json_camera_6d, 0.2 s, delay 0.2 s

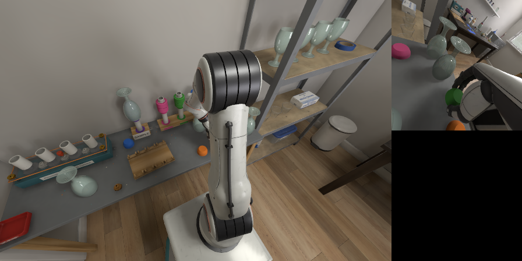R 124 55 869, -1 65 76, 97 20 -16, 50, tips 22 29 176, 34 99 178, 8 102 178, -14 57 89, -30 57 80. Base. Camera 763, 0 -65 -76
{"arm": {"position": [0.124, 0.055, 0.869], "rotation": [0.257, -0.735, 0.627, 0.966, 0.201, -0.160], "gripper": 0.050, "thumb": [0.022, 0.029, 0.176], "index": [0.034, 0.099, 0.178], "middle": [0.008, 0.102, 0.178], "ring": [-0.014, 0.057, 0.089], "little": [-0.030, 0.057, 0.080]}, "base": [0.000, 0.000, 0.000]}

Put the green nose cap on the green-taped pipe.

{"arm": {"position": [0.125, 0.051, 0.863], "rotation": [0.257, -0.734, 0.629, 0.966, 0.200, -0.162], "gripper": 0.035, "thumb": [0.026, 0.076, 0.161], "index": [0.031, 0.074, 0.171], "middle": [0.008, 0.078, 0.170], "ring": [-0.014, 0.058, 0.084], "little": [-0.030, 0.058, 0.076]}, "base": [0.000, 0.000, 0.000]}
